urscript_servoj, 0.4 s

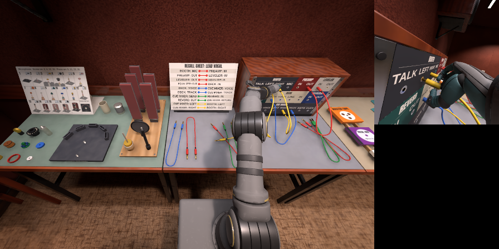R joints 1 54 -26 63 106 -32 -39, 687 -301 222, 60 -38 -71, 2 -87 49, 14, tips 13 21 90, 14 58 91, 5 37 59. Torso joints 560. Base. Head 0 49. Camera 18 159 709, 66 0 -75, 0 -100 0
servoj([0.0218, 0.9508, -0.4565, 1.1023, 1.8478, -0.5566, -0.6887])
rq_move(211)
set_thumb([0.013, 0.021, 0.090])
set_index([0.014, 0.058, 0.091])
set_middle([0.005, 0.037, 0.059])
set_torso([0.560])
set_base([0.000, 0.000, 0.0000])
set_head([-0.0013, 0.8515])

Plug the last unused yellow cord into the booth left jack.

servoj([-0.0320, 0.8837, -0.5150, 1.2480, 1.7660, -0.5208, -0.5726])
rq_move(217)
set_thumb([0.014, 0.022, 0.090])
set_index([0.014, 0.057, 0.091])
set_middle([0.005, 0.037, 0.063])
set_base([0.000, 0.000, 0.0001])
